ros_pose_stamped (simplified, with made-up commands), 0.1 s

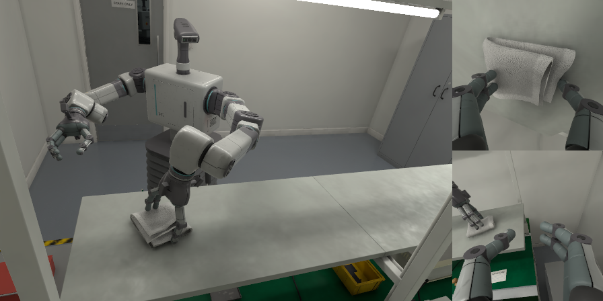R 700 96 1265, 69 68 -27, 67 -73 -12, 40, tips 0 -29 146, 12 28 146, -12 28 147. L 695 433 1179, 12 -23 -96, 36 92 -18, 100, tips 0 59 146, 12 -58 147, -12 -58 147. Camera 1127 786 1700, -80 -37 -48, -47 88 11
right_pose: {position: {x: 0.7003, y: 0.0964, z: 1.2653}, orientation: {x: -0.754, y: -0.256, z: -0.544, w: 0.264}}
right_gripper: {position: 0.0398}
right_thumb: {thumb_x: 0.0000, thumb_y: -0.0290, thumb_z: 0.1456}
right_index: {index_x: 0.0115, index_y: 0.0279, index_z: 0.1462}
right_middle: {middle_x: -0.0115, middle_y: 0.0279, middle_z: 0.1468}
left_pose: {position: {x: 0.6952, y: 0.4328, z: 1.1791}, orientation: {x: 0.174, y: 0.976, z: -0.106, w: 0.081}}
left_gripper: {position: 0.1003}
left_thumb: {thumb_x: 0.0000, thumb_y: 0.0592, thumb_z: 0.1455}
left_index: {index_x: 0.0115, index_y: -0.0582, index_z: 0.1467}
left_middle: {middle_x: -0.0115, middle_y: -0.0581, middle_z: 0.1465}

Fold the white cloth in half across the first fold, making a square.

right_pose: {position: {x: 0.7002, y: 0.0963, z: 1.2654}, orientation: {x: -0.754, y: -0.256, z: -0.544, w: 0.264}}
right_thumb: {thumb_x: 0.0000, thumb_y: -0.0289, thumb_z: 0.1456}
right_index: {index_x: 0.0115, index_y: 0.0277, index_z: 0.1461}
right_middle: {middle_x: -0.0115, middle_y: 0.0276, middle_z: 0.1468}
left_pose: {position: {x: 0.6958, y: 0.4321, z: 1.1755}, orientation: {x: 0.174, y: 0.976, z: -0.106, w: 0.081}}
left_gripper: {position: 0.1012}
left_thumb: {thumb_x: 0.0000, thumb_y: 0.0598, thumb_z: 0.1453}
left_index: {index_x: 0.0115, index_y: -0.0586, index_z: 0.1466}
left_middle: {middle_x: -0.0115, middle_y: -0.0585, middle_z: 0.1464}
